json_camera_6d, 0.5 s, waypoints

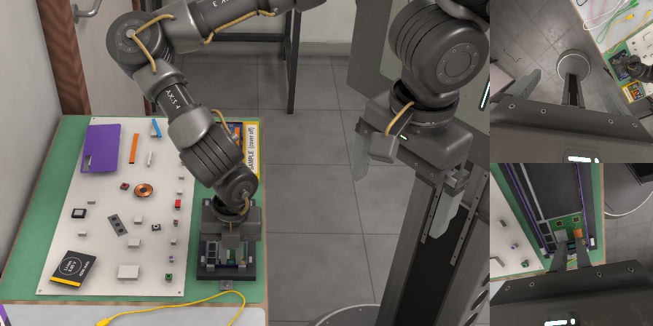R -27 183 1181, -1 75 66, 100 1 1, 17. L 183 40 725, -1 74 67, -63 -52 57, 110. Base. Camera 957, 1 -74 -67
{"right": {"position": [-0.027, 0.183, 1.181], "rotation": [0.004, -0.665, 0.747, 1.000, 0.013, 0.007], "gripper": 0.017}, "left": {"position": [0.183, 0.040, 0.725], "rotation": [-0.773, 0.417, -0.479, -0.635, -0.521, 0.570], "gripper": 0.110}, "base": [0.000, 0.000, 0.000]}

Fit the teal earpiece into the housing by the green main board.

{"right": {"position": [-0.027, 0.182, 1.182], "rotation": [0.004, -0.665, 0.747, 1.000, 0.013, 0.006], "gripper": 0.032}, "left": {"position": [0.183, 0.041, 0.726], "rotation": [-0.773, 0.417, -0.478, -0.635, -0.521, 0.571], "gripper": 0.110}, "base": [0.000, 0.000, 0.000]}
